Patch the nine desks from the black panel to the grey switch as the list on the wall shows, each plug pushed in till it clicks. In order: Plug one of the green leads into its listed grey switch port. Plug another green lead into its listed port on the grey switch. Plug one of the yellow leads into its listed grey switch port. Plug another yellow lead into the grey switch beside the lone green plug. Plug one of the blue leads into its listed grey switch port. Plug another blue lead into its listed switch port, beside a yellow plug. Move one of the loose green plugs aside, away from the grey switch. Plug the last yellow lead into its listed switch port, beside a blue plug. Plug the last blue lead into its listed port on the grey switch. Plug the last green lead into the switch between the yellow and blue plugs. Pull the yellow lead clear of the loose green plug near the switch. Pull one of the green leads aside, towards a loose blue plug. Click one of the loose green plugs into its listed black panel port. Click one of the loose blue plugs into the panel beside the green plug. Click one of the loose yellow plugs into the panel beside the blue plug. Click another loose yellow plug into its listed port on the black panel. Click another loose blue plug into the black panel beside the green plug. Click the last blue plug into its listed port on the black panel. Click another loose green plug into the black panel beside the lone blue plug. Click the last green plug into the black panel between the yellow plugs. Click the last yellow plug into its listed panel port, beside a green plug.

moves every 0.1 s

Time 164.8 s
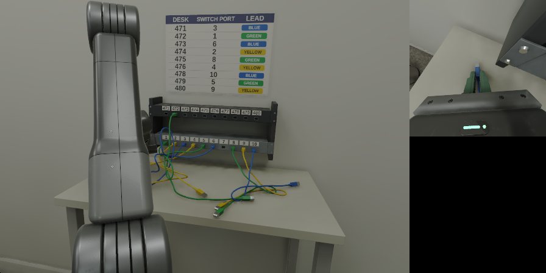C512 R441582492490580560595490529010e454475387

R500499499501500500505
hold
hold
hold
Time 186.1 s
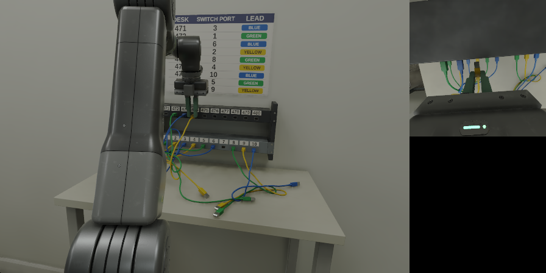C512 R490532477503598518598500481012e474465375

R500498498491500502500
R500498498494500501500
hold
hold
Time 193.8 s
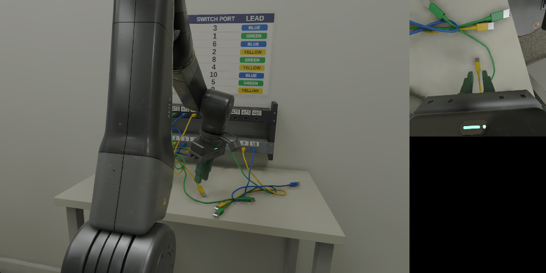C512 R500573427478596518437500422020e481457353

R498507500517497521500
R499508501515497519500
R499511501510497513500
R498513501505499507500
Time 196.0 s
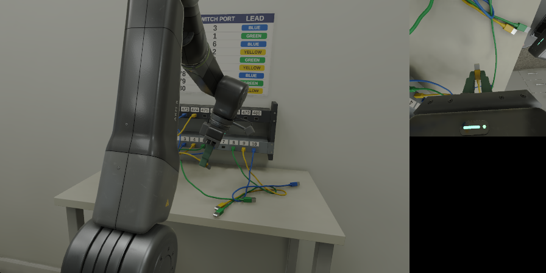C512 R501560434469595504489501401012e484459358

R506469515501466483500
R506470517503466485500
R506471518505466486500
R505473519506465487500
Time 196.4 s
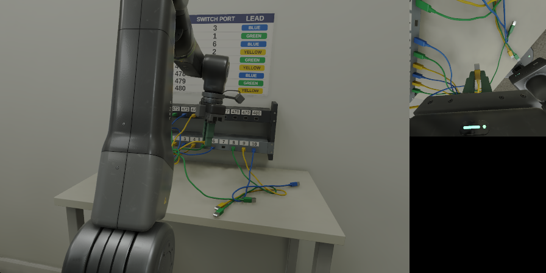C512 R504547442493600497541501409012e480459360

R505473520507465489500
R504474522509465491500
R504476522509466492500
R503482519507473495500
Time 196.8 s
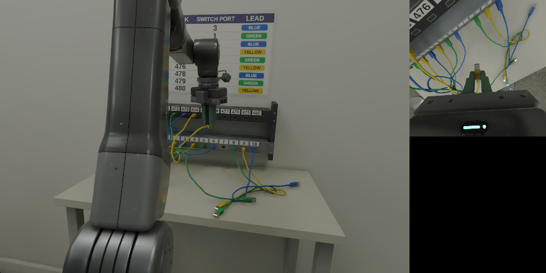C512 R506536451506599510582500443013e478459358

R502489517505481497500
R502491516505484498500
R502492517504485499500
R504494523504485499500
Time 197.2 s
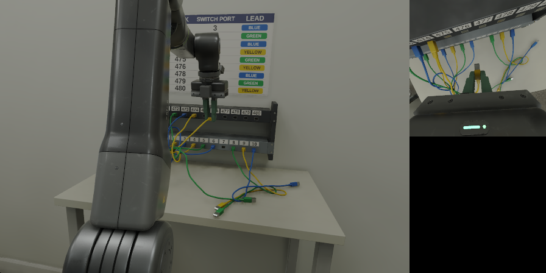C512 R507532459506598518594500467013e478459361

R505497529503486499500
R504501527502491500500
R503504522501496500500
R503503514
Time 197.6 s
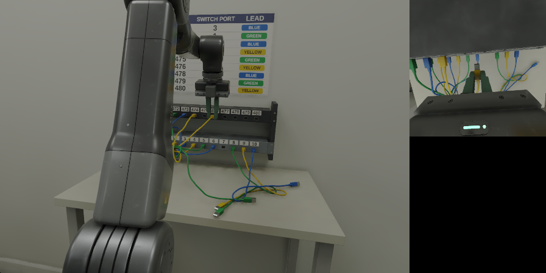C512 R508532471504598522598500481013e480463370

R502502508
R501501503501500500500
hold
hold
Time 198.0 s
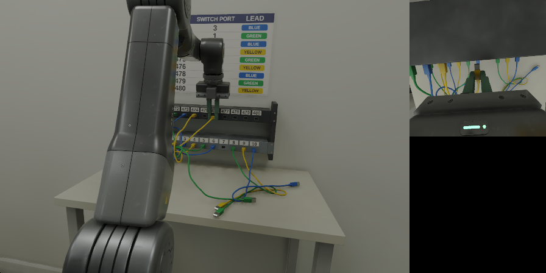C512 R509533474504597522598500481012e480464372

hold
hold
R500498499499500500500
R500497501498500500500
R500498504
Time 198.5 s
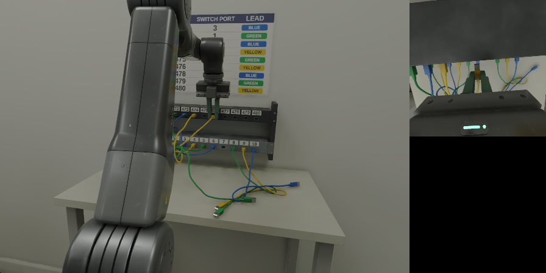C512 R509532474504598521598500481012e481465373

R501499504499500500500
R501499504
R501499503
R501499503
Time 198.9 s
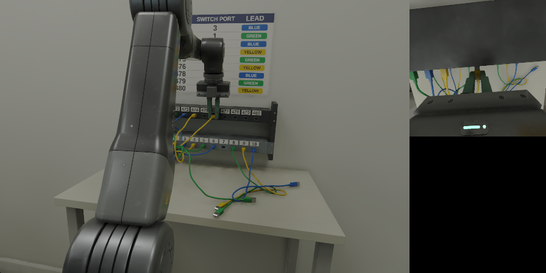C512 R509533476504598520598500481013e481466376

R501498504
R501498505
R502498506
R502498507
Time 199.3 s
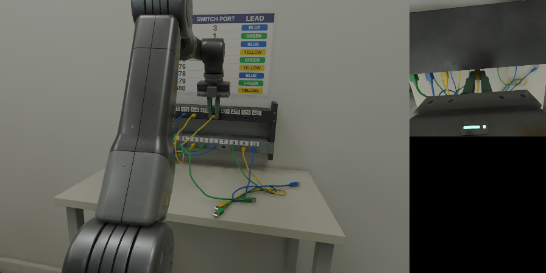C512 R510533477504598519598500481012e481467378

R502498509
R502498510
R502498512
R503498512
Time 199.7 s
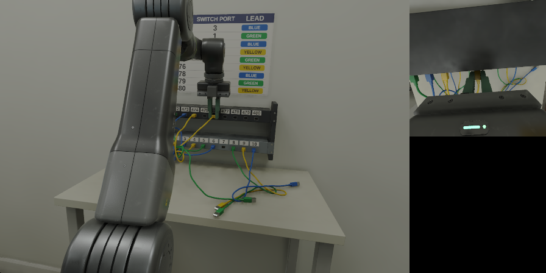C512 R510533478503598517598500481013e481468380

R502498511
hold
hold
hold
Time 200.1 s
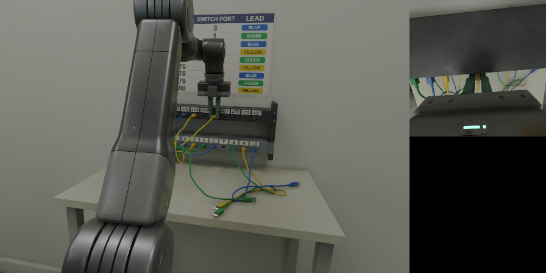C512 R510533479503598518598500481012e482469381

hold
R501498503
R500498500503500500510
R500498500502500500508
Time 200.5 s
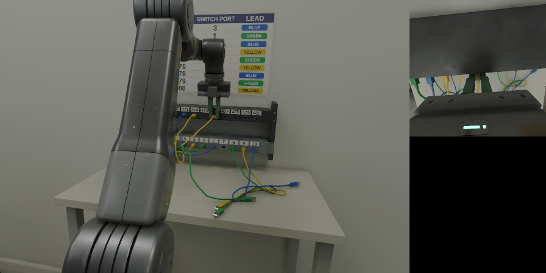C512 R510533479503598519598500481012e481468380

hold
R500499499
hold
hold
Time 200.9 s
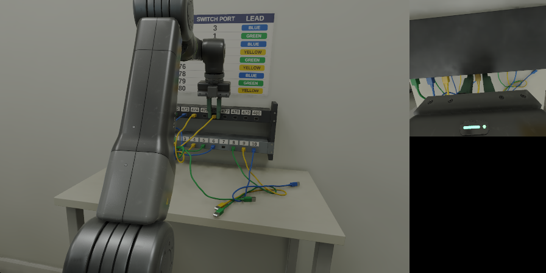C512 R510533480504598520598500481020e481468379

hold
hold
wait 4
R500498498
hold
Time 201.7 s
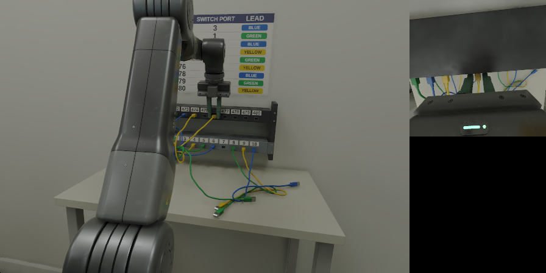C512 R510532479504598520598500481020e481468379

hold
hold
R500497497
R499493494
R497488488500498500500
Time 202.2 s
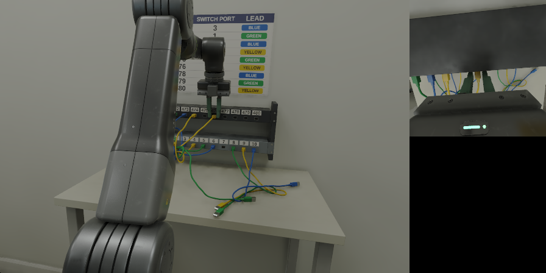C512 R510531478504598520598500481020e481467378

R494485481500494500500
R489484471499488500500
R484485463498482500500
R478490456497475500500
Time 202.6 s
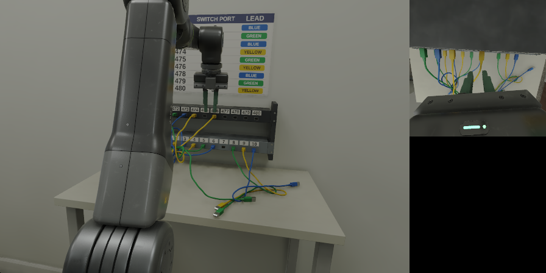C512 R505525467500598519600500498020e479462367

R473496453496469499500
R470502455495466499500
R468509459494464498500
R466516464494463497500
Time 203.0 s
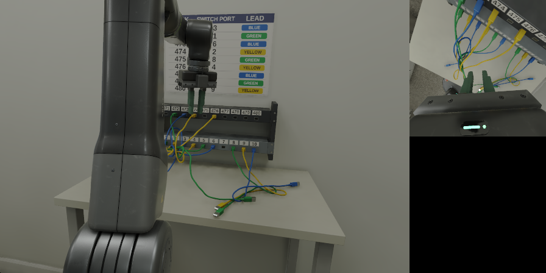C512 R492526448495599511588500547020e476457351

R465520467495463496500
R465522469496462496500
R466523471496462495500
R468526476497462494500
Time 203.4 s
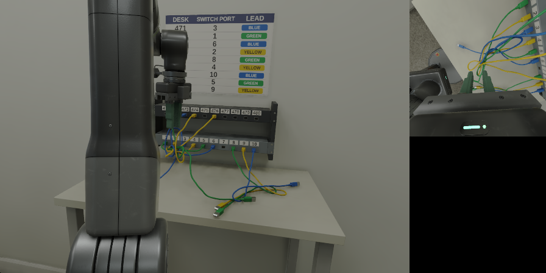C512 R476536434499600501547499588020e473455344

R470529482498462494500
R473533489498463495500
R476537495499463495500
R479539499501466495500
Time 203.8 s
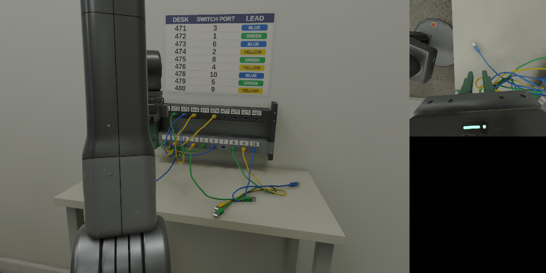C512 R464551429507600500491500600020e469455345

R482539500501470496500
R486534499501477497500
R491528498502484498500
R495520497502490499500
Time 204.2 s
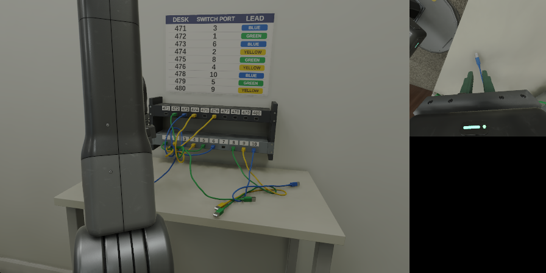C512 R457566429512599506456500590020e465457350

R498512498500495500500
R499505499500498500500
hold
hold
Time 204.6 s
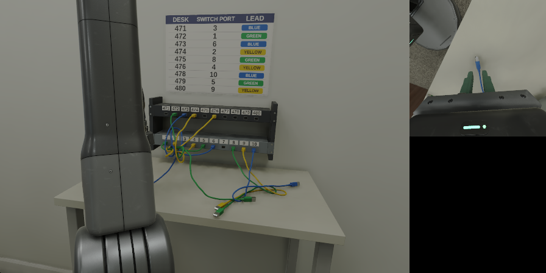C512 R456569429512599507451500587020e464457351

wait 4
R501500500
hold
hold
hold
R500503500498501505500
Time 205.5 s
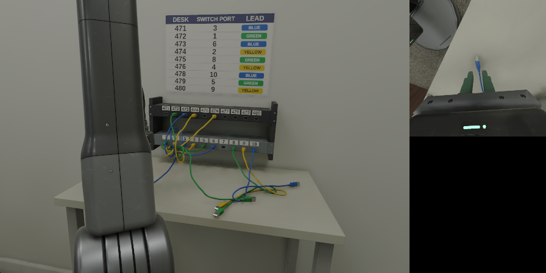C512 R457570429512599507452500588020e464457352

R500508501494501510500
R501514501491501515500
R501518501490501518500
R501519500493501515500
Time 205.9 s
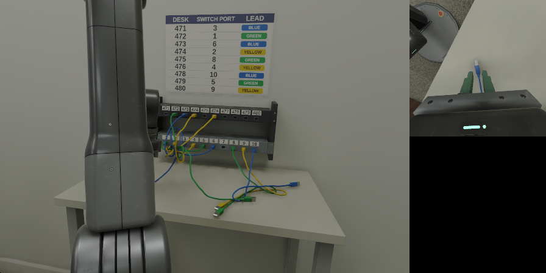C512 R457575429491599495453500588020e466459360

R500517500496500508500
R500513499498500503500
R500509499500500501480
R501504499
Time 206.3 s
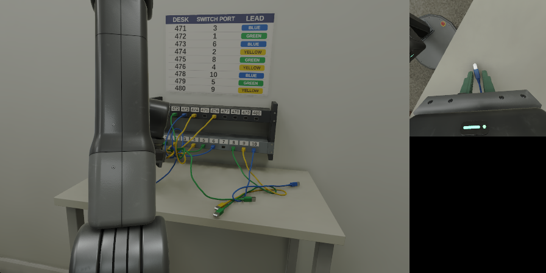C512 R456582430483598491454500589020e466461366

R501501499500500500500
hold
R500499499
hold
